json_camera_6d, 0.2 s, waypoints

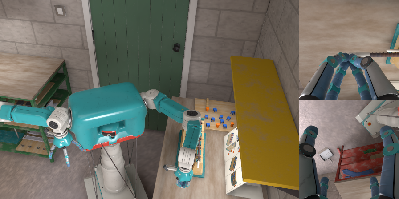R -393 252 1278, -1 78 62, 93 -21 29, 126, tips 0 -73 123, 72 0 123, 0 72 123, -72 0 123. L 158 410 1309, -2 78 63, -57 -53 63, 1, tips 0 7 125, 8 0 125, 0 -8 125, -8 0 125. Base. Camera 1287, 1 -78 -62
{"right": {"position": [-0.393, 0.252, 1.278], "rotation": [-0.359, -0.586, 0.726, 0.933, -0.213, 0.289], "gripper": 0.126, "thumb": [0.000, -0.073, 0.123], "index": [0.072, 0.000, 0.123], "middle": [0.000, 0.072, 0.123], "ring": [-0.072, 0.000, 0.123]}, "left": {"position": [0.158, 0.410, 1.309], "rotation": [-0.823, 0.346, -0.451, -0.568, -0.529, 0.631], "gripper": 0.001, "thumb": [0.000, 0.007, 0.125], "index": [0.008, 0.000, 0.125], "middle": [0.000, -0.008, 0.125], "ring": [-0.008, 0.000, 0.125]}, "base": [0.000, 0.000, 0.000]}

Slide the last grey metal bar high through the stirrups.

{"right": {"position": [-0.393, 0.251, 1.278], "rotation": [-0.359, -0.586, 0.726, 0.933, -0.214, 0.289], "gripper": 0.126, "thumb": [0.000, -0.073, 0.123], "index": [0.072, 0.000, 0.123], "middle": [0.000, 0.072, 0.123], "ring": [-0.072, 0.000, 0.123]}, "left": {"position": [0.154, 0.431, 1.293], "rotation": [-0.823, 0.346, -0.451, -0.568, -0.521, 0.637], "gripper": 0.000, "thumb": [0.000, 0.000, 0.121], "index": [-0.001, 0.000, 0.120], "middle": [0.000, 0.000, 0.120], "ring": [0.002, 0.000, 0.120]}, "base": [0.000, 0.000, 0.000]}
